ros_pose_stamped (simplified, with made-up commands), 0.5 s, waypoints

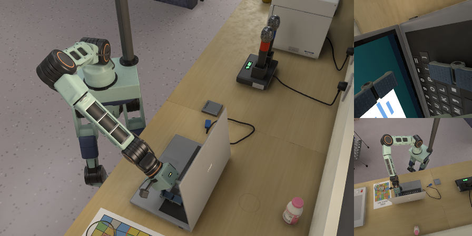R 655 276 36, 45 60 -66, -42 -51 -75, 126. Camera 1216 120 1074, -68 13 -72, 18 98 0
pose: {position: {x: 0.6550, y: 0.2758, z: 0.0357}, orientation: {x: -0.861, y: 0.301, z: -0.127, w: 0.391}}
gripper: {position: 0.1264}

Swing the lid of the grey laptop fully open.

pose: {position: {x: 0.6541, y: 0.2770, z: 0.0097}, orientation: {x: -0.868, y: 0.304, z: -0.118, w: 0.374}}
gripper: {position: 0.1261}
